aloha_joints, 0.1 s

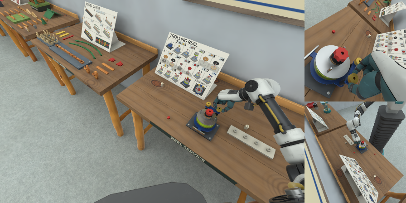R joints 11 51 92 74 -73 -41, 455 -436 969, 0 0 -100, 76 65 0, 9, tips 14 31 124, 16 64 125, 6 45 62, -10 43 56, -22 42 51. Torso joints 455. Base. Camera 67 -19 1554, 64 -11 -76, -18 -98 0
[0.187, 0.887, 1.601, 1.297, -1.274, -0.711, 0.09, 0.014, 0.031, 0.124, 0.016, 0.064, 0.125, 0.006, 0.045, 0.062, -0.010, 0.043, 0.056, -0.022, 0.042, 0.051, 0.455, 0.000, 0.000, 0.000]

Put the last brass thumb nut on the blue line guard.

[0.042, 0.901, 1.764, 1.028, -1.098, -0.198, 0.00, 0.016, 0.042, 0.121, 0.018, 0.051, 0.121, 0.006, 0.045, 0.062, -0.010, 0.043, 0.056, -0.022, 0.042, 0.051, 0.455, 0.000, 0.000, 0.000]
